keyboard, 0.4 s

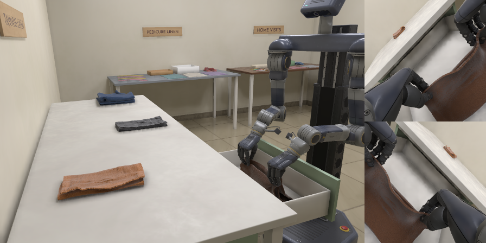R 305 590 1264, -4 100 -1, -83 -4 -55, 0, tips 13 37 124, 22 51 126, 4 51 127, -12 47 122, -28 49 109. L 376 589 1072, -4 100 -2, 99 4 13, 1, tips 20 -37 125, 22 -54 127, 5 -52 127, -12 -47 121, -28 -49 109. Base. Camera 1301, -1 28 96, 100 3 0

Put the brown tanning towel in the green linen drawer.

R> a26 f25 s10 l1 L> a25 f25 s9 l1 x1
